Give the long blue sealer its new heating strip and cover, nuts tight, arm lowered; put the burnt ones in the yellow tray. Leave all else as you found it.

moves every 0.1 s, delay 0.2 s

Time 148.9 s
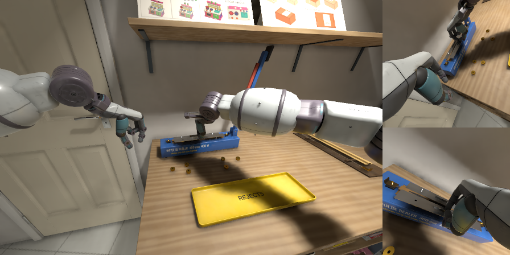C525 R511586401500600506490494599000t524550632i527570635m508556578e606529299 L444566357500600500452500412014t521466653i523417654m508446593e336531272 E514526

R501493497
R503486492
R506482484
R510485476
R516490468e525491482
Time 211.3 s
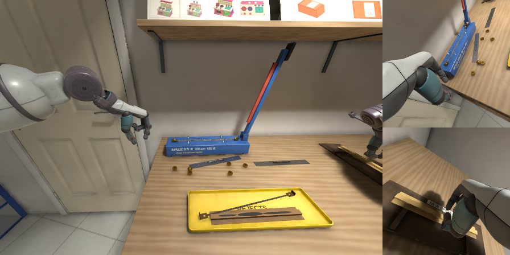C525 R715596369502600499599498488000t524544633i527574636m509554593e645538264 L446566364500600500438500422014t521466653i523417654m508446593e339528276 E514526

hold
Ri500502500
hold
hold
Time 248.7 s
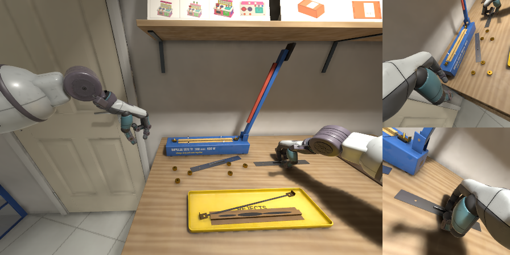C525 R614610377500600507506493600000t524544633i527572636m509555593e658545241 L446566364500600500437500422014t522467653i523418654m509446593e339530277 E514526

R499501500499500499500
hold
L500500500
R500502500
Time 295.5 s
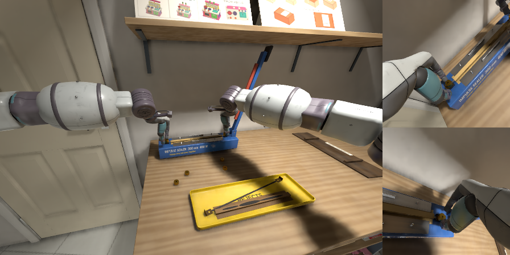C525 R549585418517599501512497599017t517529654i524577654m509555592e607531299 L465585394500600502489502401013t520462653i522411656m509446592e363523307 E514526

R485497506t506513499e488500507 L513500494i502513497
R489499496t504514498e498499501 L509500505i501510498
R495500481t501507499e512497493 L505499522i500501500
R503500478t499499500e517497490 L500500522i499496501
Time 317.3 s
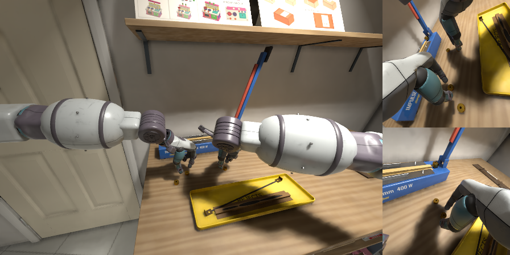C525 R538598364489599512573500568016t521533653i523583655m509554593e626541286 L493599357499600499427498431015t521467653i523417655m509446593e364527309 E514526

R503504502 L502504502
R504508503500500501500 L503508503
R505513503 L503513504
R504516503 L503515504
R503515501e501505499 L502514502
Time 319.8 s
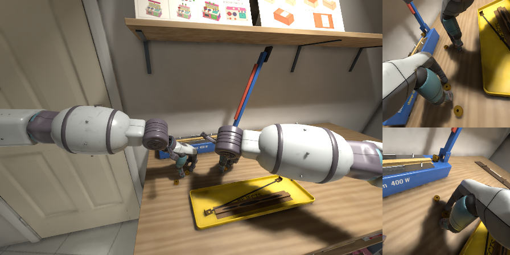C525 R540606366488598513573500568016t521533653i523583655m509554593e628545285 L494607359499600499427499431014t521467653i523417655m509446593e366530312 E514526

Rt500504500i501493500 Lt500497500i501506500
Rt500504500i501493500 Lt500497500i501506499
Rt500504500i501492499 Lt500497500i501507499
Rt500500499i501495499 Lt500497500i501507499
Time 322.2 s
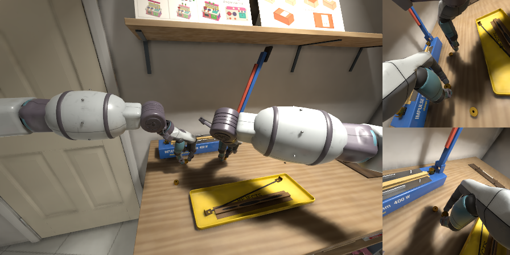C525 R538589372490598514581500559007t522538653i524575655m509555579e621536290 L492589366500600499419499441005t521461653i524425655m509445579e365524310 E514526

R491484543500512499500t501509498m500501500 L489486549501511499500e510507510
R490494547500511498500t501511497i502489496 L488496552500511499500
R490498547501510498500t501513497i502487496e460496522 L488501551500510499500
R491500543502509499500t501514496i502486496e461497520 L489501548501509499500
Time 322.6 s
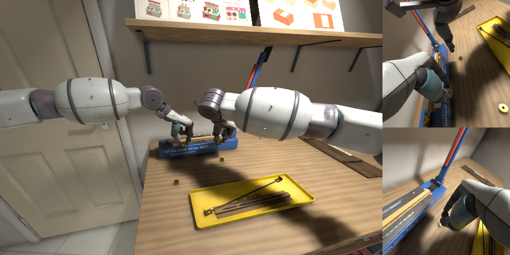C525 R535581389494599515590499544007t522538653i524575655m509556579e606533300 L488582385501600499411500455005t521461653i524425655m509445579e370525313 E514526

R493499537502508499500t502516495i503485495 L491499541502508499500
R494500530501507499500t502517495i503482494 L493499532502507500500
R496500523501505499500 L495500524501505500500
R497500515 L496501516
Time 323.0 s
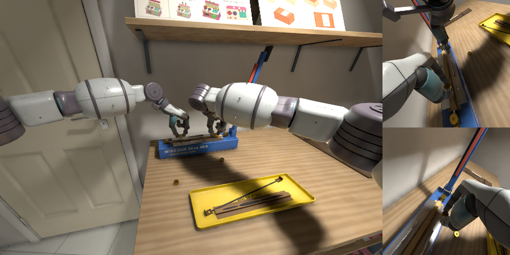C525 R532581405497599516594498533006t522539653i524575655m509556579e590532307 L484581403502600500406502466005t521461653i524425655m509445579e377529319 E514526

R498500508502501500500t501514496i502485495m500500499 L498500509501501500500
Rt501512497i502487496
Rt501507498i501492498 Lt503483495m500499500
hold
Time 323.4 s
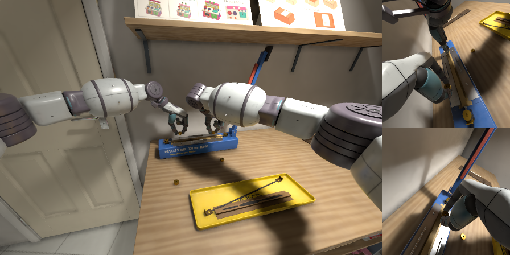C525 R530581409497598517595497531006t522539653i524575655m509556578e586532309 L483582408502600500405502469005t521461653i524425655m509445579e379529321 E514526

L500500500
R500501503
R499502508 L500501500
R498502512 L499502500
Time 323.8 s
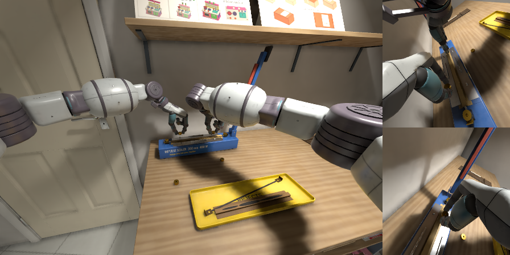C525 R531581410497598518595497531007t522538653i524575655m509556578e586532309 L483582408502600500405502469006t522461653i524425655m509444579e379529321 E514526

R497503516500500499500 L499504500
R497503515e483498506 L499504499
R498503511t501509498
R499500506t501511498i502489497
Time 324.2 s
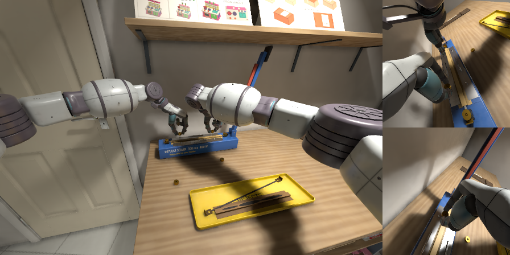C525 R530582416498599517595496531007t522538653i524575655m509556578e580533311 L483583407502600500405502469006t522461653i524425655m509444579e379530321 E514526

Rt500509498i501491497 L500500500
Rt500507498i501492497
hold
Rt501508498i501492498
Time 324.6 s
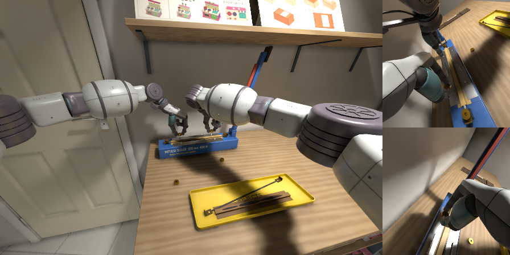C525 R529582417498598518595496531007t522538653i524575655m509556578e578533311 L482583408502600500405502469006t522461653i524425655m509444579e379530321 E514526

R500501500 L500501500501500501500
R500503500 L500504499
R500504500499500501500 L500505499
R500504500 L500504500
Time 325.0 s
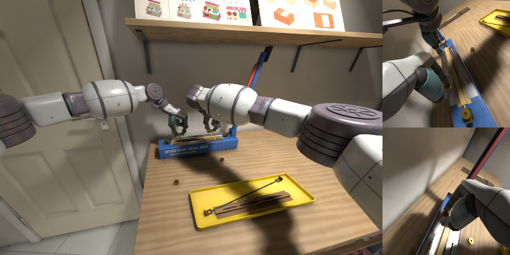C525 R529583417498598518595496531007t522538653i524576655m509556578e579533311 L482584407501600501405501469006t522461653i524425655m509444579e379530321 E514526

R499504500 L500503500
R500504500 L500503500
R500503500 L500504500
R500504500 L500504500
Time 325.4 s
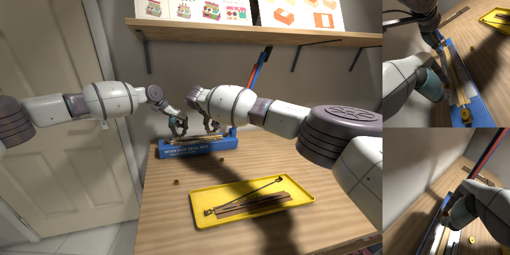C525 R529585417497599517595497531007t522538653i524576655m509556578e578534311 L482586407501600501405501469006t522461653i524425655m509444579e379531321 E514526

R500504500 L500504500
R500504500 L499504500
R500503500 L499503500t504483495i502516495
hold
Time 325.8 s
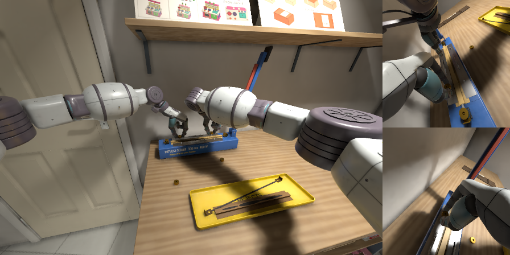C525 R529586417497599517595497531007t522538653i524576655m509556578e579535311 L482587407501600501405501469005t522460653i524425655m509444579e379531321 E514526

L500500500
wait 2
Rt500504499i501495499 Lt502491497i502510497
Rt500501500i500499500 Lt500499500i500501500
Rt500499500i500501500 Lt500501500i500499500
hold
Rt500499500i500501500 Lt500501500i500500499
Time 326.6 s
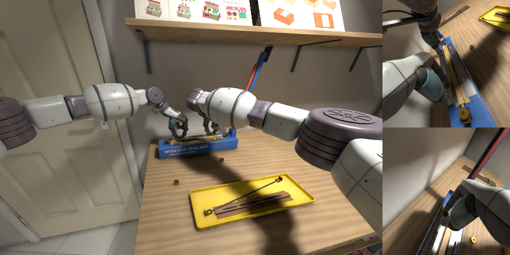C525 R529587417497599517595497531009t522537653i523578656m509556578e579536311 L482588408501600501405501469008t522462653i524422655m509444579e379531321 E514526

Rt500499500 Li500499500
Rt500497500i499502500 Lt500503500i499498500
Li499498500
Rt500499500i500502499m500500502 Lt501501500
Lt500499500i500499500m500502504
Rt500501500m500498509 Lt500499500m500501504
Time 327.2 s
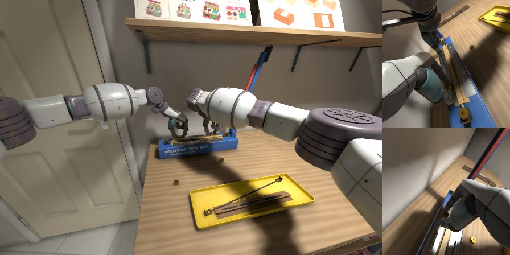C525 R529587417497599517595497531013t521535653i523580656m509556578e579535311 L482588408501600501405501469012t522464653i523420655m509444579e379531321 E514526

Rm500497510 Lt499500500m500501509
R499500503m499499508 L503500499m500500506
R496499509m499501506 L511500496
R493498512501500499500m500500503 L513500498499501500500m500500503
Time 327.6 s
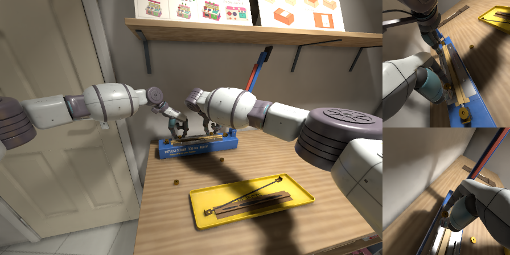C525 R529587417497599517595497531011t521535653i523581655m509553588e578536312 L482588408501600501405501469010t522464653i523419655m509446586e379531321 E514526

R489498509m500501503 L506500504
R491499503 L500500509500500499500m500500503
R496501496 L499500512t501492499m499500503
R502502491 L500499514t499490499
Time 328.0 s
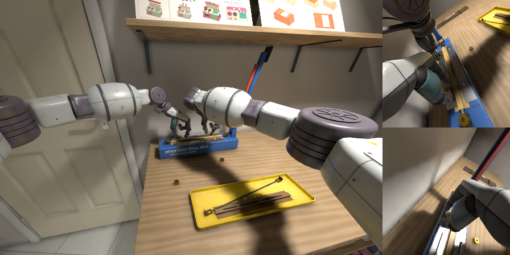C525 R526586421498598517595496531012t522536653i523581655m509554592e572536313 L485588408501600500405501470017t522470654i523419655m509446590e381531323 E514526

R503502488e514498496 L502499515
R502502486e512496497 L496499509t499490498
R501502486 L483499498t500492498
R505501490i500494499 L477498490t500499500e481503489
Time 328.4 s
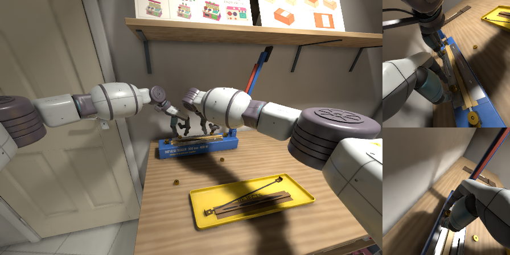C526 R526586418498598518595496531014t522536653i524585655m508555593e577535311 L485587413502600500405502470010t521464654i523419655m508446592e384531324 E514526

R516500499i500493499 L486500488t500504501e485503491
R521500508i500493499 L498501488e491501494
R513501512i500497499 L503502488t500503500i500502499e493499495
R502500512i500501500 L503503486t500502500i501505499e493499495
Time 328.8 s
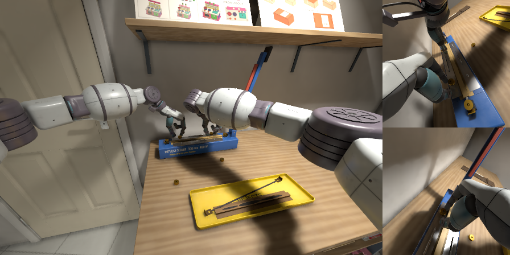C525 R531586416499598518595496531012t521535653i523580655m508555593e582535311 L479587410502600501405502469010t521462653i522416656m508446592e378532321 E514526

R498500512500500500500t504508499 L500503485i501508498e493502496
R499499515t505510499 L505502491i501511498
R501499515t506512498 L517502502i502513498
R496497511t504513498i500501500 L522500509i502512498
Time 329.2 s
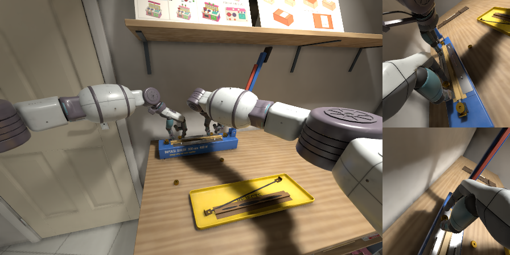C525 R531585420498598517595497531019t519528654i523579655m508555593e577535312 L480587405502600501405502469015t521464653i522412656m508446592e375531319 E514526

R484500499e488498502 L513500511i500504499
R478501490t499499500e492497501 L502500511i499497501
R486500488t498496501 L497500513t498492499i499495501
R498503489t498496501 L499500514t497490498
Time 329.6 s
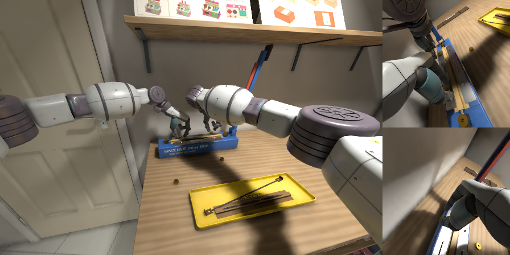C525 R527585422498598517595497531007t524541652i523580655m508555593e572534313 L485587408501600500405501469016t524471654i524424654m508446592e381530322 E514526

R504504489 L502499515t497490498
R503503487 L497499510t499491498
R501503485i499498500 L483498499e489506494
R504501490i499495500 L477498490t501501500e481503489
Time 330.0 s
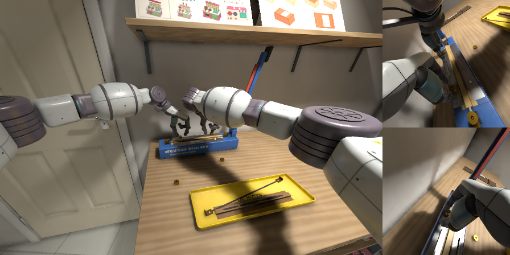C526 R526586418498598518595496531012t522536653i524583655m508555593e577535311 L485587413502600500405502469009t520463653i523420655m508446592e384531324 E514526

R516500500t500499500 L485500487t501504501e484501490
R521500508i500493499 L497502488
R514501511i500497499 L503503488
R502500512i500500499 L503504485i501505499
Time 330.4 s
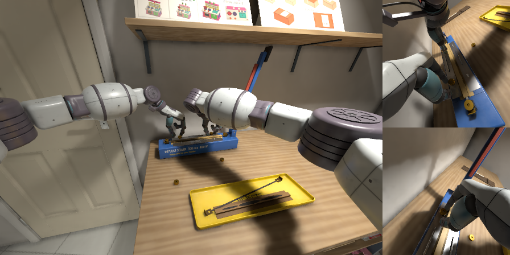C525 R531586416498598518595496531012t522536653i523581655m508555593e582535311 L479587410502600501405502469011t521463653i523416655m508446592e378532320 E514526

R498499513t503507499i500502500 L500502485i501508499
R499499515t505510499 L505501492i502511498
R501498515t505512498 L518501502i502513498
R496498510t504513498 L523501508i502513498
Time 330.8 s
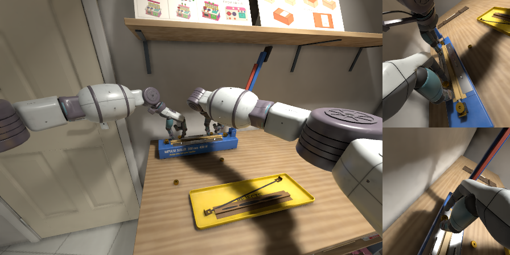C525 R531586420498599517595497531019t519528654i523580655m508555593e577536312 L480587405502600501405502469015t521464653i522411656m508446592e375532319 E514526

R484499500t501509498e487495503 L513500511i500505499
R478500491t499499500 L501499512i499497501
R486500488t498496501 L497499513t497493499i499495501
R498503488t498495501 L499500515t495491498
